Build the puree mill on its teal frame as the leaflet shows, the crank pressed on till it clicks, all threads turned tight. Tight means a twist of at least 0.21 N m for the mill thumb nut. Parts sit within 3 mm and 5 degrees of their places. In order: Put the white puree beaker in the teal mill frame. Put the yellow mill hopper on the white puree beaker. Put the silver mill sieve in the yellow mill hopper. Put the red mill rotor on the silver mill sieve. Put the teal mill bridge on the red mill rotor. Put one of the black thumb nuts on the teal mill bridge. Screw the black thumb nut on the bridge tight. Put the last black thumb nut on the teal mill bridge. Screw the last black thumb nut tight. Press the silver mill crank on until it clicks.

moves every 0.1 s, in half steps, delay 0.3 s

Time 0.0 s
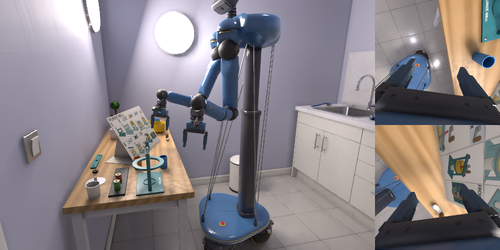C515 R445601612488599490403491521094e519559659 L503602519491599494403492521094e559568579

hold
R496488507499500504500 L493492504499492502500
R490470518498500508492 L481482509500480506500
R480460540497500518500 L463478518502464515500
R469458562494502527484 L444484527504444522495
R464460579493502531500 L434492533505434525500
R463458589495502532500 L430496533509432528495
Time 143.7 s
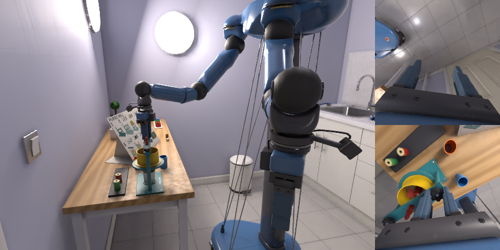C515 R446582501500600501521499598027e510531548 L542569339500600500452500412071e566527414

R500498500499604502500
R500498500500606500500
R500498500500606500500
R500498500500606500500
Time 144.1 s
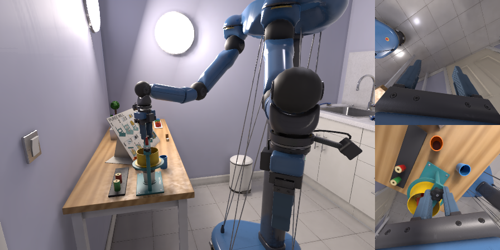C515 R446582501501600500581499559027e510531548 L542569339500600500452500412071e566527414

R502498501500606500500
R502498501502604501500
R502498501500604500500
R502498501500606500500
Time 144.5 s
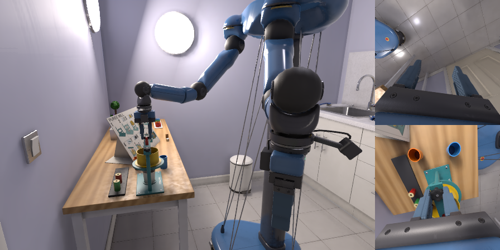C515 R446582501501600500600499492027e510531548 L542569339500600500452500412071e566527414

R502498501502606501500
R504498502500604500500
R504498500500604500500
R504498500502606501500
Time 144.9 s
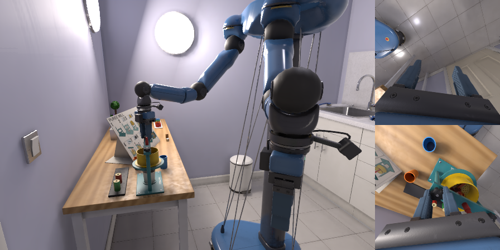C515 R445582501500600499563499423027e510531548 L542569339500600500452500412071e566527414

R504498500500606500500
R503498499500604500500
R503498499501604498500
R504498497501606498500
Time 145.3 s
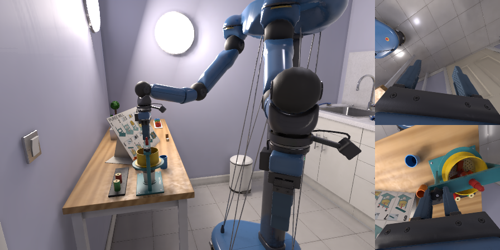C515 R445582501499600499488499401027e510532548 L542569339500600500452500412071e566527414

R504498497500606500500
R504498497500604500500
R504498497501604498500
R502498496500606500500
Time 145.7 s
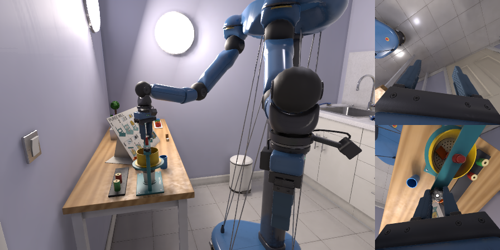C515 R445582501499600500420499440027e511532548 L542568339500600500452500412071e566527414

R502498496500606500500
R502498496500604500500
R502498496500598500500
R501498498500560500500
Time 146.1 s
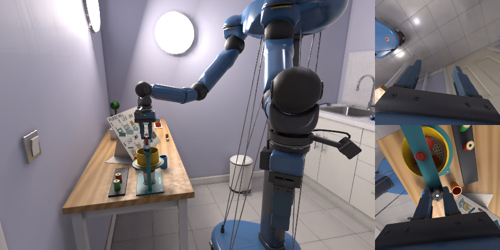C515 R446582501499600501403499526027e510532548 L542568340500600500452500412071e566527414

R499498497500520500500
hold
hold
R499498497500500500513
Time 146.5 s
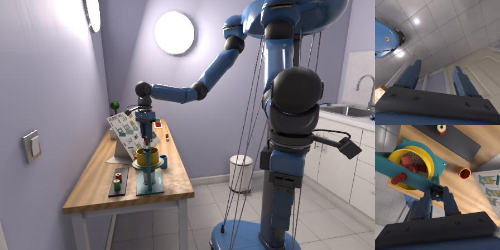C515 R446582501500600501426499567027e510532548 L542568339500600500452500412071e566527414

hold
hold
hold
hold
hold
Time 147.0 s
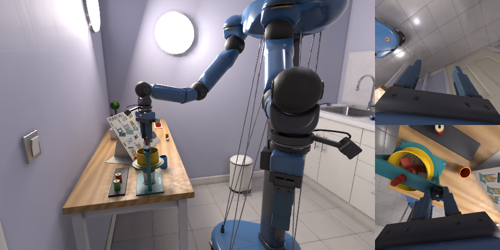C515 R446582501500600501426499567029e510531548 L542568339500600500452500412071e566527414

R502500501500492500500
R502500501498454499500
R501500503498416499500
R499498502500398500500
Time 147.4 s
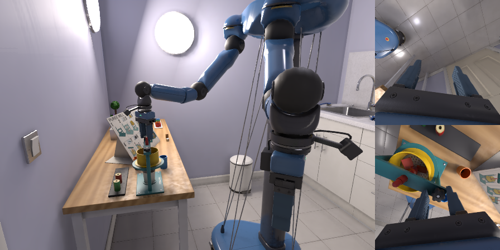C515 R446582501500600501424499565040e510531548 L542569339500600500452500412071e566527414

R500500500500394500500
R501500498500396500500
R500500500500396500500
R500498500500394500500
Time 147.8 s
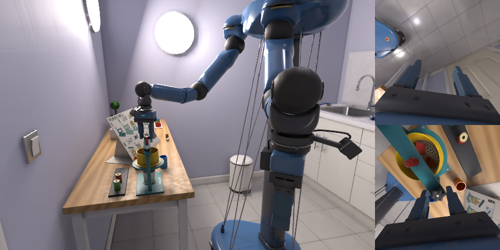C515 R446582501500600500400500499040e510531548 L542569339500600500452500412071e566527414

R502498501500394500500
R502498501500396500500
R500500500500396500500
R500500500500394500500
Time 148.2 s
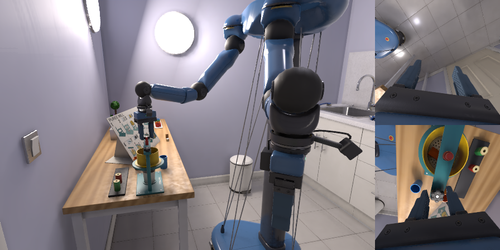C515 R446582501500600500439500421040e510532548 L542569339500600500452500412071e566527414

R500500500500394500500
R500500500500396500500
R501500503500396500500
R501498503500394500500
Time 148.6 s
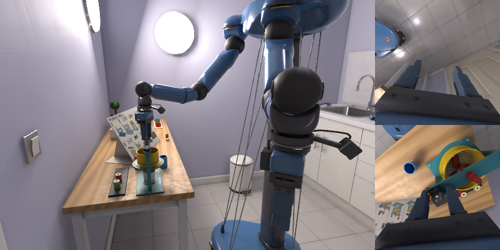C515 R446582501499600500505500400040e510532548 L542569339500600500452500412071e566527414

R500498500500394500500
R500500500500396500500
R500500500500396500500
R500500500500396500500
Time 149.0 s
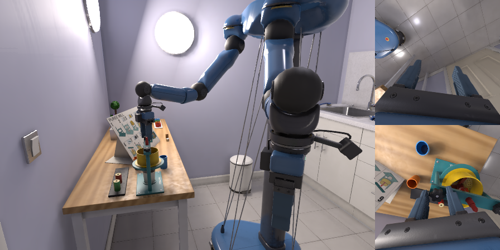C515 R446582501500600499575500434040e510532548 L542569339500600500452500412071e566527414

R500498500500394500500
R502498501500394500500
R502500501500396500500
R502500501500396500500
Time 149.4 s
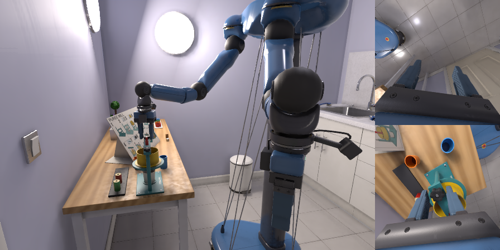C515 R446582501500600499600500508040e510531548 L542569339500600500452500412071e566527414

R500498500500394500500
R500498500500394500500
R500500500500402500500
R500500500500440500500
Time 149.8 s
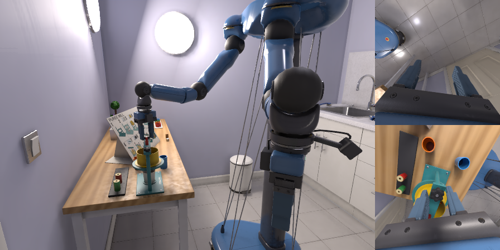C515 R446582501501600500555499584040e510531548 L542569339500600500452500412071e566527414

R500498500499480502500
hold
R502500501500500500478
hold
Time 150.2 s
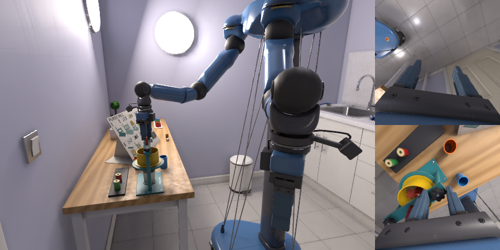C515 R446582501500600500521500598040e510531548 L542569339500600500452500412071e566527414

hold
hold
hold
hold
R500500500500508500500
